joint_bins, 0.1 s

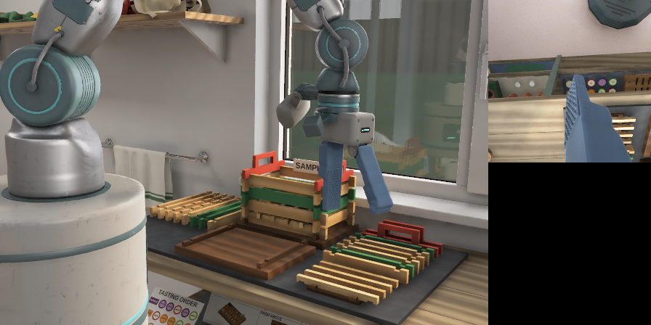R joints 38 25 119 0 35 -38, 392 -283 304, 0 0 -100, 0 100 0, 90. Torso joints 381. Base. Camera -188 -900 526, 54 82 -18, 84 -55 1

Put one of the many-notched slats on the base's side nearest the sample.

128 128 128 128 128 128 255 128 148 138 128
